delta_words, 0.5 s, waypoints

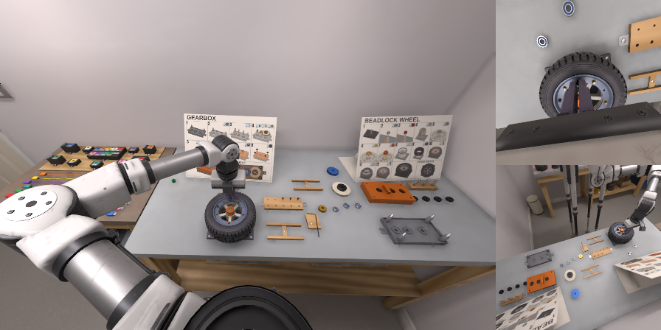R -63 525 407, 1 100 0, 100 -1 -1, 5. Base. Head 0 42. Camera 627, 0 67 74, 100 0 0

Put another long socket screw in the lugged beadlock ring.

R down 7 close 5 B500500500
